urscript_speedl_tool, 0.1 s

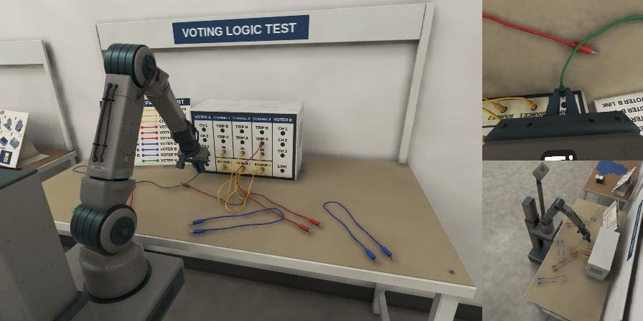R -183 495 1107, 13 86 49, -96 -1 27, 10. Base. Camera 544, -2 39 92, 100 4 0

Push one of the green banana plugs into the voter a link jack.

speedl(in_tool([-0.002, 0.003, 0.008, 0.00, 0.00, 0.00]), a=5)
rq_move(254)
set_base([0.000, 0.000, 0.00])
